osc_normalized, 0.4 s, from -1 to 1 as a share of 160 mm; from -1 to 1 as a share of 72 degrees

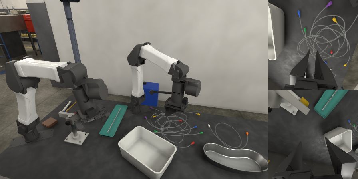R 262 6 168, 9 16 -98, -22 97 13, 75. L 276 392 113, 9 -1 -100, -56 83 -6, 21. Camera 777 -7 602, -81 33 -49, 38 92 0

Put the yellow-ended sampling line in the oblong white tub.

[0.013, -0.291, 0.465, 0.084, -0.193, 0.256, -1.00, -0.005, 0.221, -0.192, -0.027, 0.009, 0.401, 0.44]
